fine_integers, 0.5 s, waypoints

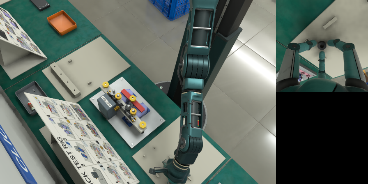R 469 360 20, 0 0 -100, -92 -39 0, 37, tips 0 -27 152, 23 13 152, -23 13 152. Base. Camera 732 405 1051, -35 -37 -86, -76 65 3
46862,35969,2034,26136,-17379,26,3687,0,-2687,15185,2338,1350,15214,-2282,1317,15207,0,0,0

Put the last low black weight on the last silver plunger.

46877,35975,1567,26156,-17398,39,3485,0,-2491,15185,2132,1268,15211,-2093,1208,15204,13,-1,1
